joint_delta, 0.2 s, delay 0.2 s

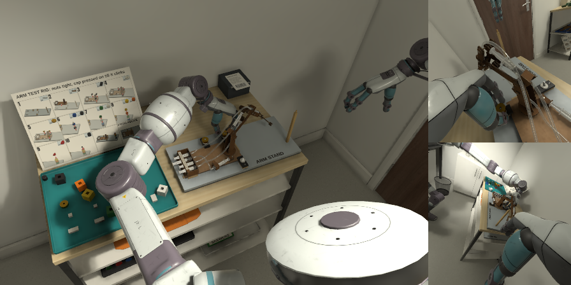R joints -22 127 52 65 149 -82 -83, 805 -450 221, 0 1 -100, 9 100 1, 119, tips 21 -14 152, 30 130 154, 6 130 155. L joints 113 31 -70 70 105 -75 -36, 866 71 61, -18 -5 -98, -29 96 1, 22, tips 25 -33 153, 33 -75 153, 8 -74 153. Torso joints 292. Base. Camera -36 240 1015, 66 -9 -75, -10 -99 4

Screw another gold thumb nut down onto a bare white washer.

R499500500500500500500500t500500500i500500500m500500500 L509581448668310661946499t500497500i500499500m500498500 B500500500
